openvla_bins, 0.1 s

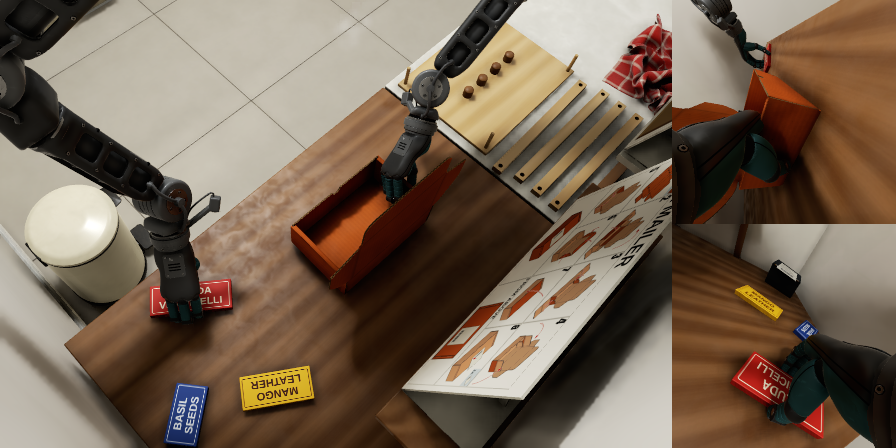R -261 133 1098, -4 43 90, 15 89 -42, 53, tips 16 13 124, 21 81 125, 4 81 125, -13 81 121. L 147 -55 1210, 29 78 56, 79 -53 32, 3, tips 13 -44 122, 21 -63 124, 4 -62 124, -13 -61 121. Base. Camera 1079, 5 -43 -90

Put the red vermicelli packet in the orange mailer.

129 124 120 134 127 129 101 128 128 128 128 128 128 128 128 128 128 128 128 128 128 128 128 128 128 0 128 128 128 128 128 128 128 128 128 128 128 128 128 128 128
